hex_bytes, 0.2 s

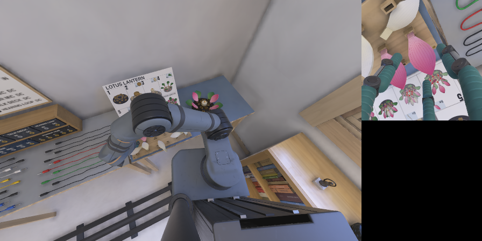R -293 677 247, -20 86 47, -83 11 -55, 69. Base. Head -4 61. Camera 759, 0 88 48, 100 0 0

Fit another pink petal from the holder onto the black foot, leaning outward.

80980B8CA800800800770800800800800800
